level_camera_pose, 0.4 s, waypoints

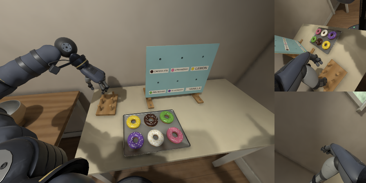R 563 61 128, 39 1 92, 92 3 -39, 96, tips 15 -12 123, 21 106 124, 4 106 125, -13 107 122, -28 104 102. L -209 341 392, -15 98 15, -96 -18 21, 46, tips 15 -16 124, 24 -77 126, 6 -77 125, -10 -40 67, -21 -39 60. Head 24 42. Camera 533, 0 67 74, 100 0 0
R641515282539501592592503461096t500500500i500500500m500500500r500500500l500500500 L448585348485598515404482521046t500500500i500500500m500500500r500500500l500500500 E500500

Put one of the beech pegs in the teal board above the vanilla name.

L442600347516588545407498537046t500501500r500499500 E499500
